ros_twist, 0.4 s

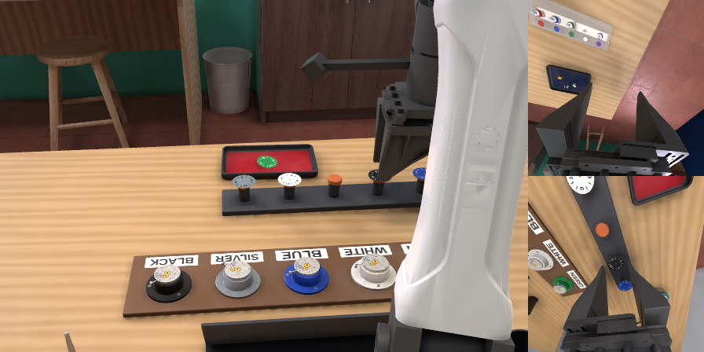R 399 -386 853, 0 0 -100, 98 -21 0, 38. L 395 296 913, 3 0 -100, -4 100 0, 75. Camera -127 -162 1194, 83 -12 -54, -15 -99 -1

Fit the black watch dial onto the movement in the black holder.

right_twist: {linear: {x: 0.000, y: -0.002, z: -0.021}, angular: {x: -0.01, y: 0.01, z: 0.00}}
right_gripper: {position: 0.035}
left_twist: {linear: {x: 0.000, y: 0.000, z: 0.000}, angular: {x: 0.00, y: 0.00, z: 0.00}}
left_gripper: {position: 0.075}
